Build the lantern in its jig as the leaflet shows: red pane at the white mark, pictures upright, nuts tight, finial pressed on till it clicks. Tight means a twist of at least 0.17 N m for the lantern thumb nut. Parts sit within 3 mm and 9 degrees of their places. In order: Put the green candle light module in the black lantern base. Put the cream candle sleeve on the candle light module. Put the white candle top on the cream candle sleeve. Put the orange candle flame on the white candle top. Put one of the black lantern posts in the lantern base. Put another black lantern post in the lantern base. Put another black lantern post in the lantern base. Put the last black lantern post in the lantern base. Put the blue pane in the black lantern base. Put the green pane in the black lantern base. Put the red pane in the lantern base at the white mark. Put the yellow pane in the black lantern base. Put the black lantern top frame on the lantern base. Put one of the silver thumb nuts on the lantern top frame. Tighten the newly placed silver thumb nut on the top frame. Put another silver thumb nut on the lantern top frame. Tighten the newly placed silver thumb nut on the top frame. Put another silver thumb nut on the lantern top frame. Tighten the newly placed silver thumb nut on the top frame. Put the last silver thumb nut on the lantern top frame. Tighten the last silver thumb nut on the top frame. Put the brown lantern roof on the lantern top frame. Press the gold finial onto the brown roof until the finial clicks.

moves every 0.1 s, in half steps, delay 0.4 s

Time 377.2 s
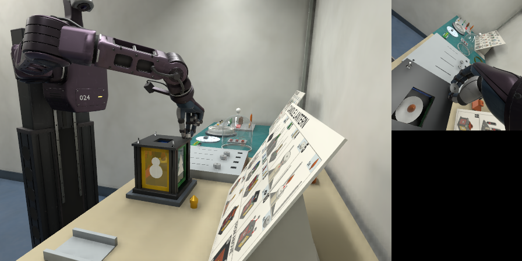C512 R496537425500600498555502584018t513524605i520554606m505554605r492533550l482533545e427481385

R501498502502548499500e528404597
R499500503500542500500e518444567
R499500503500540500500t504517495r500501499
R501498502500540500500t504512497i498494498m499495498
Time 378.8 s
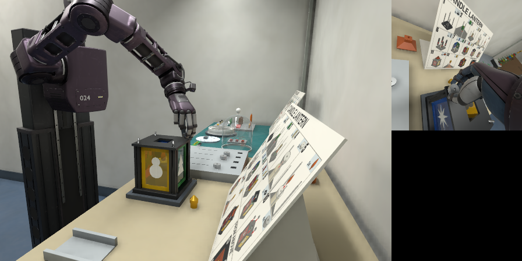C512 R496537426501600499536499407017t511523605i521553605m505554605r491536547l482536543e440460409

R501498502t504514496i498493498m500495498
Rt504512497i498494498m500496498
hold
R501500502500496500500t502506499i499497499m500498499
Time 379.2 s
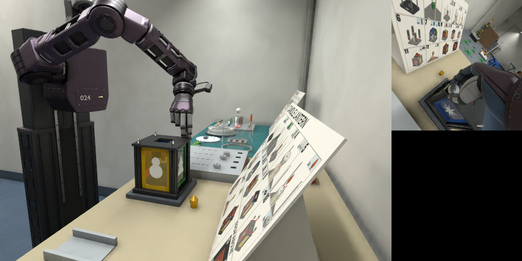C512 R496537426500600499496499400017t512523605i521553605m505554605r491536547l482536543e445460422

R501500502500490500500t499500500i501500500m500500501
R499500503500464500500t500498500i501502500m500502500e488500467
R501500502498424501500t500496500i501504500m500504500e474498438
R500500500499396503500t500496500i500504500m500504500
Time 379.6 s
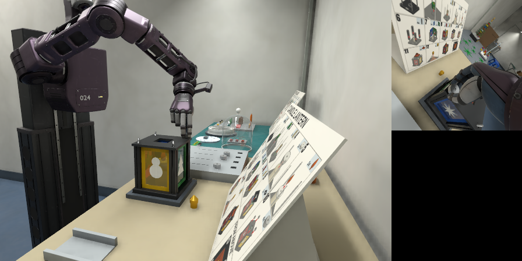C512 R496537426500600499497499400018t512523605i520553606m504554605r491536547l482536543e446460422

R498500501501386502500m500503500
R495498503501386502500t500498500e443518399
R497498502501386502500t501500500i499502500r500500501l500500501
R499500498501386502500i499501500m501500500r500498505l501498504
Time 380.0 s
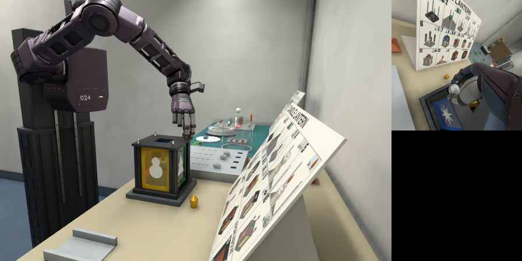C512 R497538426500600498531498405024t512520605i521556606m504557606r491536547l482536543e443459416

R498500501501386502500r500499504l500499503
R498500504501394502500t500501500r500498506l501498504e458504458
R499500503500412500500l500500502
R501500502502426499500r500499504
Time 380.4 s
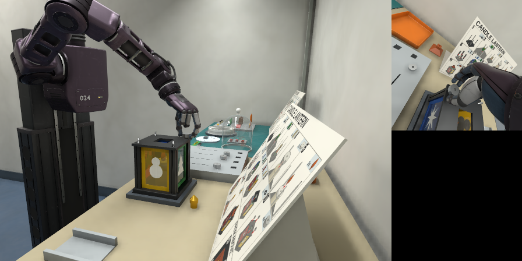C512 R497537426500600498589500455028t512518605i521559606m504559606r491536547l481536543e433461398

R501500502500430500500l500500501e486540471
R501498502500428500500l500500501
R500500500501426502500
R500500500501420502500l500500501
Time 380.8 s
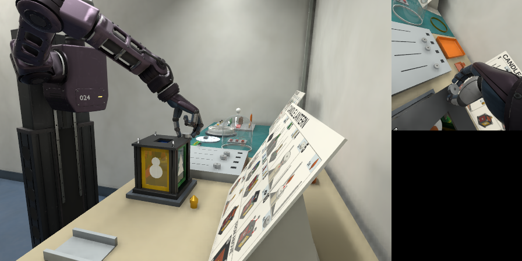C512 R496537426500600498598501521028t513519605i520559606m505559606r491534554l482534548e424462389

R499500503500406500500
R501500504500392500500e550564529
R501500504501384502500
R499498506500398500500e569512562
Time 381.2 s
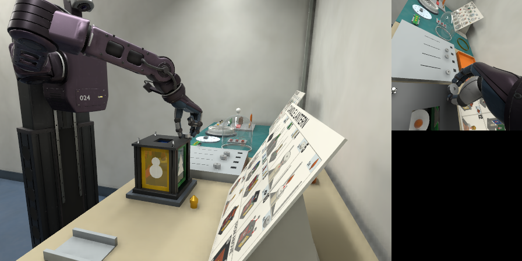C512 R496537425500600498576501565028t513519605i520559606m505559606r491534555l482534549e422474383

R499500506500438500500l501499500
R499498503497476499500
hold
Rl500500501
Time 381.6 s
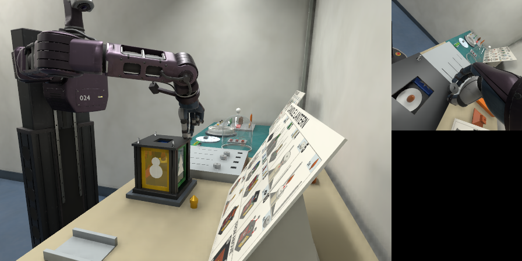C512 R497537425500600500513500599028t513519605i520559606m505559606r491534555l482534549e431487387

Rt500504500i500496500m500497500
R499500503t500506500i500494500m500494500
R497500502t500506500i500493500
Rt500501500i500493500m500494500
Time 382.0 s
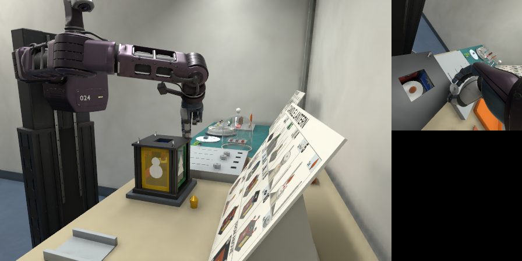C512 R496537426500600499495501600028t513519605i520559606m505559606r491534555l482533549e436487393

Rt500504499i499497499m500498499
R498500501500532500500t501510497i499495498m500496498r500500499l500500499
R499500498499576498500t502516495i499494497m500494496r500500497l500500498e448478450
R497498499499606498500t503518495i499492498m500493497l501500498
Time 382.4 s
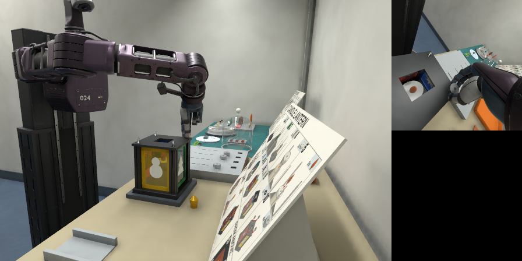C512 R496537426500600499495501600020t512522605i520555606m505555606r491534555l482533550e436487393

R498498501501616497500t503516495i498491497m499492497l501500498e442430462
R499498503501606497500i498490497m499491497r500500498l501501498
R499498503501588497500r500500498
R501498504501578497500
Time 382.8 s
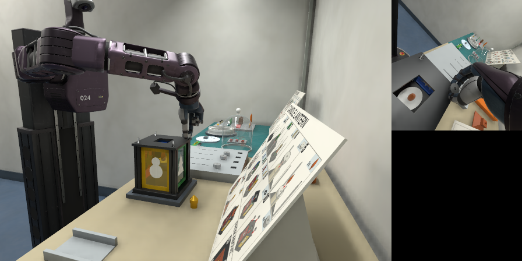C512 R496538425500600498527502596018t512524604i521555606m506555605r491534554l482533549e431486388

R501498504501566497500r500500498l500500498e519376581
R499496503502554499500e529388598
R498496501500544500500e523424583
R497498502501540502500m500493497r500501498l500500498e509472535
